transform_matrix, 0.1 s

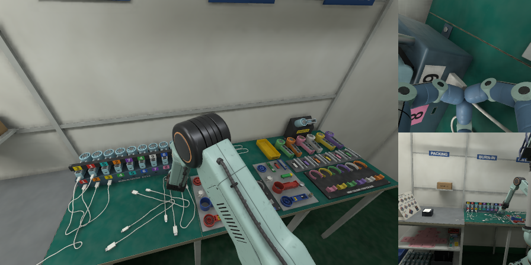R 607 9 30, 70 -23 -68, -63 25 -73, 3, tips 0 -9 131, 8 4 132, -8 5 131. Base. Camera 51 169 731, 71 -38 -59, -47 -88 0
matrix: -0.340 -0.632 0.697 0.607 -0.940 0.248 -0.234 0.009 -0.024 -0.735 -0.678 0.030; gripper: 0.003; thumb: 0.000 -0.009 0.131; index: 0.008 0.004 0.132; middle: -0.008 0.005 0.131
base: 0.000 0.000 0.000

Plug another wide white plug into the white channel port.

matrix: -0.339 -0.582 0.740 0.605 -0.941 0.229 -0.251 0.010 -0.023 -0.781 -0.625 0.032; gripper: 0.018; thumb: 0.000 -0.017 0.133; index: 0.015 0.009 0.133; middle: -0.015 0.009 0.133
